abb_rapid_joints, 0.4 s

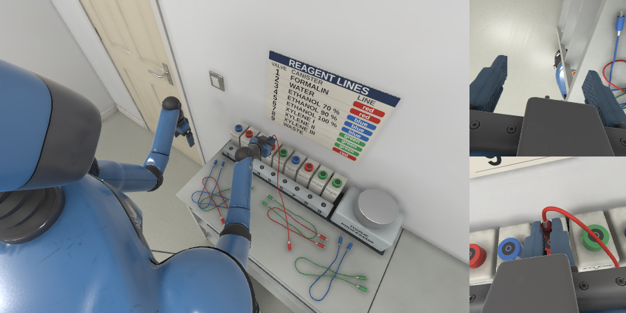R joints -32 26 69 -42 -45 48, 710 58 204, 88 0 -47, 0 -100 0, 12. L joints 27 20 91 0 -111 -27, 500 427 161, 0 0 -100, 0 -100 0, 94. Torso joints 786. Base. Camera 109 -276 1065, 41 39 -82, 62 -78 -6
T_ROB_R: MoveAbsJ [-32.3,26.0,68.9,-41.6,-45.5,48.4], vmax, fine, tool0;
T_ROB_R: g_MoveTo 11.6;
T_ROB_L: MoveAbsJ [26.8,20.4,91.1,0.0,-111.5,-26.8], vmax, fine, tool0;
T_ROB_L: g_MoveTo 94.0;
Set_torso [786.2];
Set_base [0.0,0.0,0.0];

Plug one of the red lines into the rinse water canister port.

T_ROB_R: MoveAbsJ [-32.3,26.0,69.0,-41.5,-45.5,48.4], vmax, fine, tool0;
T_ROB_R: g_MoveTo 0.2;
T_ROB_L: MoveAbsJ [26.8,20.4,91.0,0.0,-111.5,-26.8], vmax, fine, tool0;
Set_base [-0.1,-0.1,0.0];
